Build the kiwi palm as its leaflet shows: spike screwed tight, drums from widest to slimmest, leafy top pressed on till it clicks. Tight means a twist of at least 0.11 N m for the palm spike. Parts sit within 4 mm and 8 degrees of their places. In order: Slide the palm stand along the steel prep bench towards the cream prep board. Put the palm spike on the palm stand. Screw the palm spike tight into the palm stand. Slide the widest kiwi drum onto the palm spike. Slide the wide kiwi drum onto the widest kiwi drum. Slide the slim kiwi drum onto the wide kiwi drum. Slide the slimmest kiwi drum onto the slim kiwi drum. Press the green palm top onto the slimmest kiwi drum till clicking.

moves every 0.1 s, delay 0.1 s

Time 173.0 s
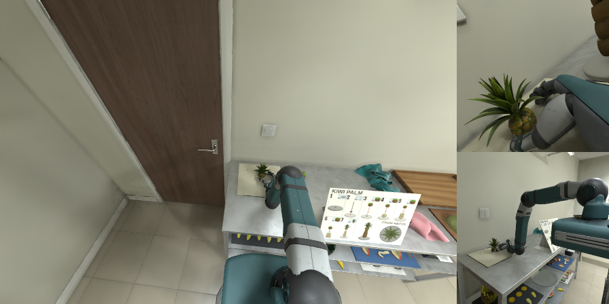C544 R563723421453531583587500549076t515501624i524592625m507592625e560624344

hold
R500500500500500500500
hold
Rt500507500i500493500m500495500
hold
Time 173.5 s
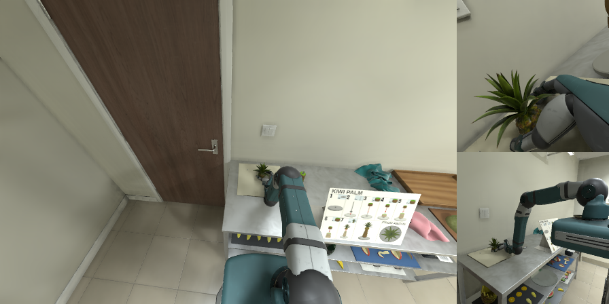C544 R561723424452530582586500550076t515501624i524592625m507592625e559624344

Rt500506500i500493500m500495500
Rt500506500i500494500m500495500
Rt500505500i500494500m500495500
Rt500505500i500494500m500495500
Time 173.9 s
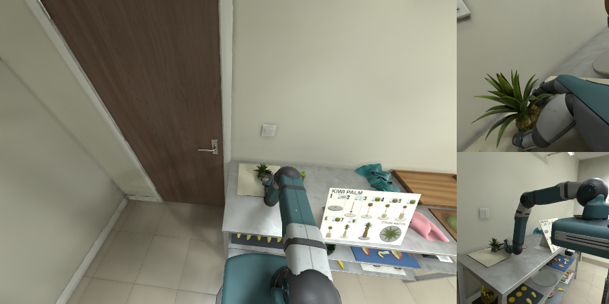C544 R561723424452531582586500550062t515508624i524584625m507586625e559624344

Rt500504500i500495500m500495500
Rt500504500i500495500m500495500
Rt500504500i500495500m500495500
Rt500499500i500501500m500495500
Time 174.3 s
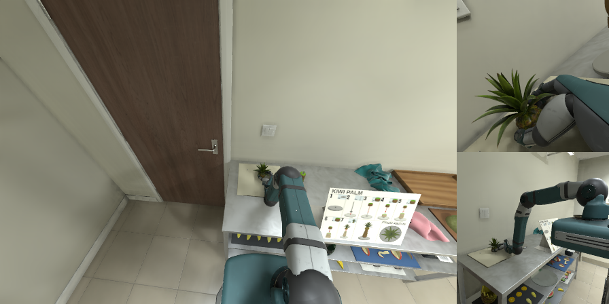C544 R561723424452531582586500550049t515514624i524577625m507579625e559624344

Rt500502500i499500500m500499500
Rt500508499i499497500m499498499
Rt501514499i499494500m499496499
Rt501514498
Rt501514498i499493499m500493499
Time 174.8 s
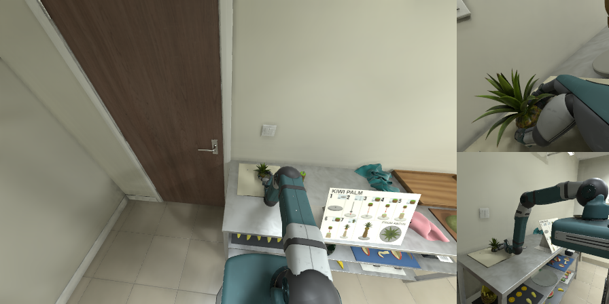C544 R561723424452531582586500550047t515515624i524576625m506577625e559624344

Ri499492498m500492498
Rt500513498
Ri500493499
hold
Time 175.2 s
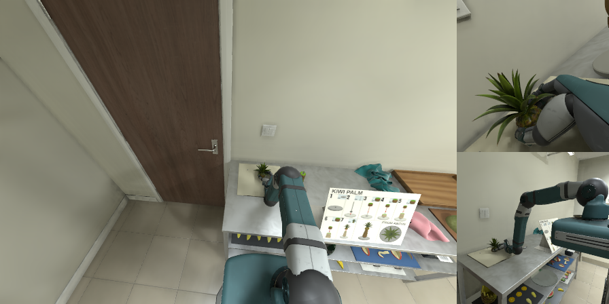C544 R561723424452530582586500550044t515516624i524575625m506577625e559624344

hold
hold
R500491500
R500481500
R499471500
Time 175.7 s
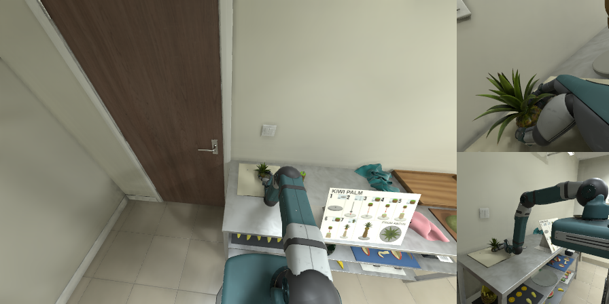C544 R561722424452531582586500550042t515517624i524572625m506577625e559623344

R500468499i499499500
R504467498500501500500
R511469495500502500500
R519469491500504500500
